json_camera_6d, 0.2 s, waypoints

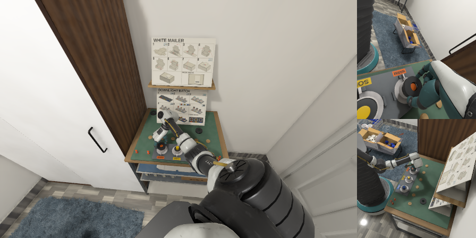R -119 179 814, 1 74 67, -82 39 -42, 35, tips 15 12 124, 15 79 125, 7 45 63, -10 43 56, -22 42 51. Base. Head -43 42. Camera 754, 0 -74 -67
{"arm": {"position": [-0.119, 0.179, 0.814], "rotation": [0.573, 0.545, -0.612, -0.819, 0.386, -0.424], "gripper": 0.035, "thumb": [0.015, 0.012, 0.124], "index": [0.015, 0.079, 0.125], "middle": [0.007, 0.045, 0.063], "ring": [-0.010, 0.043, 0.056], "little": [-0.022, 0.042, 0.051]}, "base": [0.000, 0.000, 0.000], "head": [-0.749, 0.732]}

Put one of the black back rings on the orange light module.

{"arm": {"position": [-0.119, 0.184, 0.818], "rotation": [0.573, 0.545, -0.612, -0.819, 0.386, -0.424], "gripper": 0.020, "thumb": [0.015, 0.031, 0.122], "index": [0.017, 0.061, 0.122], "middle": [0.007, 0.045, 0.063], "ring": [-0.010, 0.043, 0.056], "little": [-0.022, 0.042, 0.051]}, "base": [0.000, 0.000, 0.000], "head": [-0.748, 0.732]}
